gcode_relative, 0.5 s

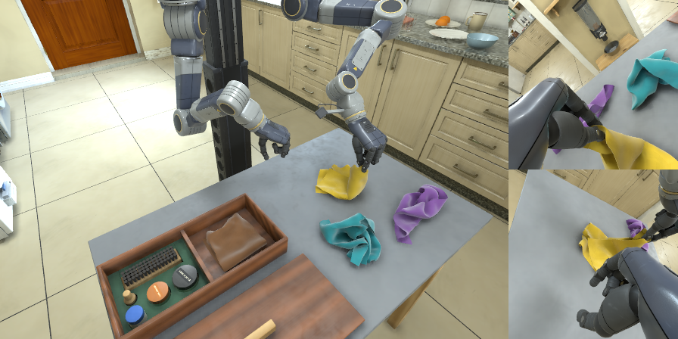R 395 -108 123, 0 0 -100, 40 92 0, 22, tips 15 21 125, 15 73 125, 6 44 74, -10 40 66, -22 39 60. L 590 64 126, 17 0 -99, -99 2 -17, 0, tips 12 -38 126, 17 -49 125, 7 -45 63, -10 -43 56, -22 -42 51. Base. Camera 954 -519 654, -65 39 -65, 53 85 -3

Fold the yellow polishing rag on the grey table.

T1 G91 G1 X-0.7 Y5.9 Z-0.1 A0.1 B-0.1 C3.0 S22.0
T2 G91 G1 X21.4 Y0.2 Z-21.9 A-0.2 B0.0 C-8.2 S0.5
